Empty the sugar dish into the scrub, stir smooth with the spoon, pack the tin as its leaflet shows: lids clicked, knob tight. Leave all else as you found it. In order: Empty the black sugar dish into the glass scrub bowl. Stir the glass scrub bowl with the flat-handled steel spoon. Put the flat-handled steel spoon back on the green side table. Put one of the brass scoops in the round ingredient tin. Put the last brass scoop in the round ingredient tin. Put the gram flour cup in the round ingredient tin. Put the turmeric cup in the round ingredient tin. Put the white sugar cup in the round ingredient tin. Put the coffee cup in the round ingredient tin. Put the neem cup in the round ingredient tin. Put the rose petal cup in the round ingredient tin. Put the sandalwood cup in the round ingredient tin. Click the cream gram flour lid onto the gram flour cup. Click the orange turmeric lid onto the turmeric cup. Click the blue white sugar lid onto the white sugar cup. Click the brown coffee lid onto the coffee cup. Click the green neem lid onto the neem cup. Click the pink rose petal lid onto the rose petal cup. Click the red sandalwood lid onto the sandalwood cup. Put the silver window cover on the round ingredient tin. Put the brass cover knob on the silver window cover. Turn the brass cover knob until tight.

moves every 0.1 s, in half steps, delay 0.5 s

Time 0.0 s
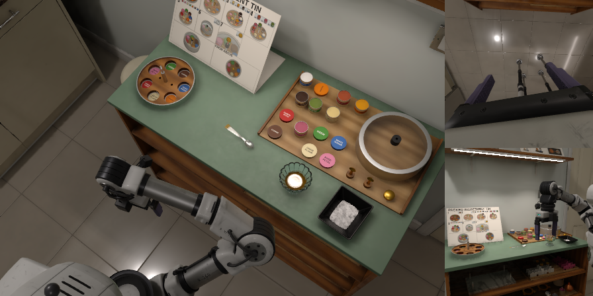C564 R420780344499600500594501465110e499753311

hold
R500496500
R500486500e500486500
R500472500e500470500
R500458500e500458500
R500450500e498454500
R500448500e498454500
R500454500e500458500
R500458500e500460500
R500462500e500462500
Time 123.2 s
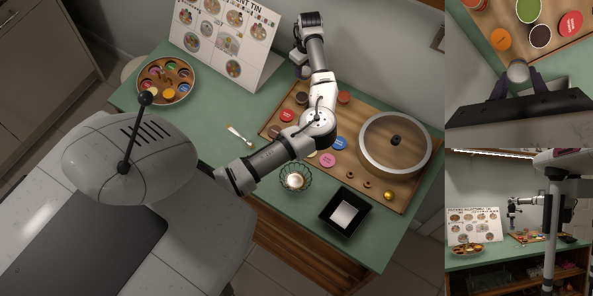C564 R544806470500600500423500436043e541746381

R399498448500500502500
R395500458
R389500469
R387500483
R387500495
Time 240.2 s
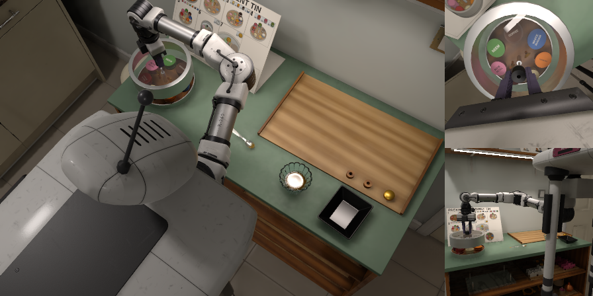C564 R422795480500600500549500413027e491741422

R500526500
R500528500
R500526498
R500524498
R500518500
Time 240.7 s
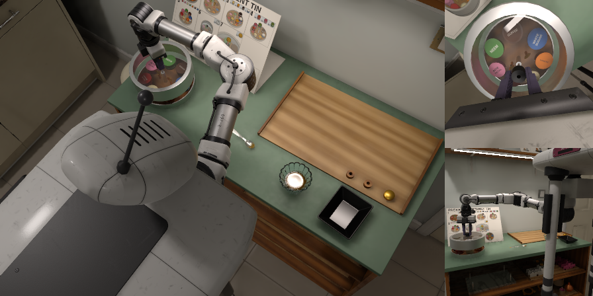C564 R421799480500600500549500413027e491742422

R500516500500498500511
hold
hold
hold
R500500500
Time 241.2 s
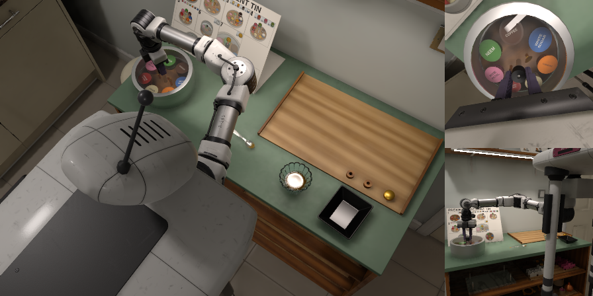C564 R422806480500600500549500413027e491746423

hold
hold
hold
R500468500
R504434499500502500500
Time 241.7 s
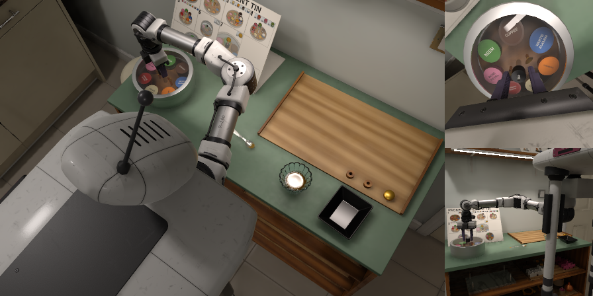C564 R421808480500600500550500413038e491747423

R524414489500504500500
R548418475500506500505
R574436463500508500500
R592456453500510500500
R599472448498510500500
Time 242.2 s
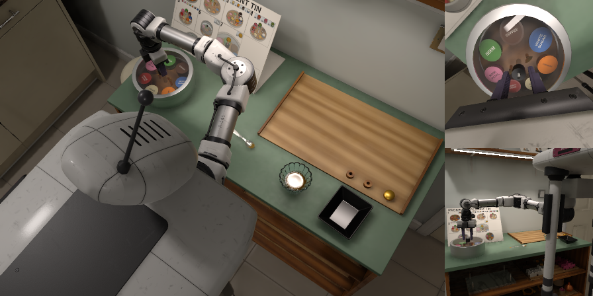C564 R422804480500600500550500413038e491746423

R601480447498510500500
R603488447498510500500e587500432
R603492447498510500500
R603496447498512500500
R603498447500512500500
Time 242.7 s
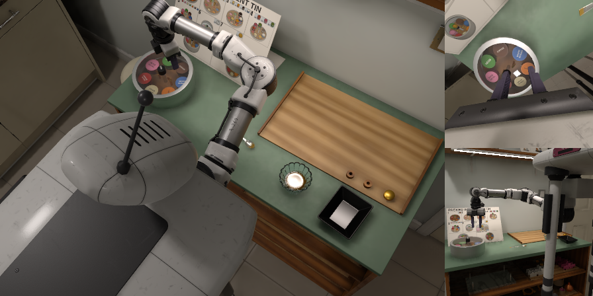C564 R438787471500600501544501410041e505736415

R604500445500510500500
R602500445498510500500
R602500445498510500500
R600500444498512500500
R600500442498512500500
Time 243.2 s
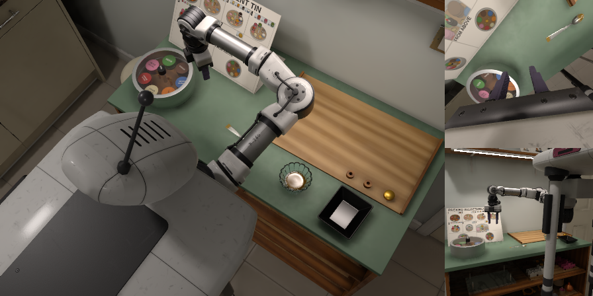C564 R465784457500600500535500406043e527735396

R600500442500510500500
R600500442500510500500
R598500440498510500500
R596500440498512500500
R597500438500512500500
